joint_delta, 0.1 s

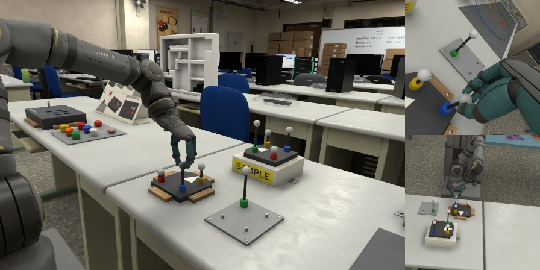R joints 86 -27 93 108 -10 72 96, 414 23 89, 1 0 -100, 7 -100 0, 11, tips 13 26 104, 18 51 105, 3 50 105. Torso joints 327. Base. Camera 34 -434 326, 67 69 -28, 72 -69 2

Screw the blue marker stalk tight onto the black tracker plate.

R687390588372630677628489t502508498i499493498m501497499 B500500500
